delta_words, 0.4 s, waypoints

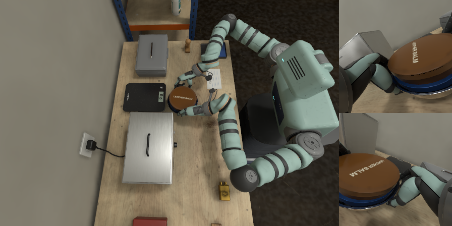R 25 789 449, -20 86 -48, -98 -17 10, 33, tips 5 9 104, 10 72 105, 6 37 61. L 35 788 325, -41 89 19, 89 34 31, 33, tips 4 -9 104, 10 -72 105, 5 -37 61. Camera 832, -4 92 38, 100 5 0

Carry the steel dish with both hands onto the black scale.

R right 2 up 21 near 5 tipaway 0 close 2t508500501i502495500m500500500 L right 2 up 21 away 4 tipaway 0 close 2t508500501i502503500m500500500
